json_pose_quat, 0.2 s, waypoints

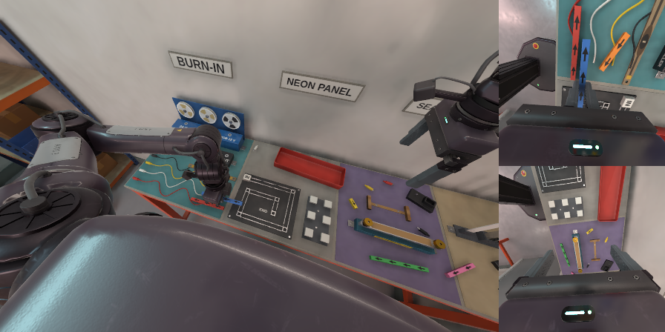R 443 -237 1171, 0 0 -100, 100 0 0, 110. L 307 206 888, 0 0 -100, 100 9 0, 11. Base. Camera 120 26 1473, 51 19 -84, 35 -94 0
{"right": {"position": [0.443, -0.237, 1.171], "rotation": [0.002, 0.707, 0.707, 0.001], "gripper": 0.110}, "left": {"position": [0.307, 0.206, 0.888], "rotation": [0.002, 0.675, 0.737, 0.001], "gripper": 0.011}, "base": [0.000, 0.000, 0.000]}

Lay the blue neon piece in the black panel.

{"right": {"position": [0.444, -0.238, 1.171], "rotation": [0.001, 0.707, 0.707, 0.001]}, "left": {"position": [0.301, 0.149, 0.889], "rotation": [0.000, 0.685, 0.729, -0.003], "gripper": 0.009}}
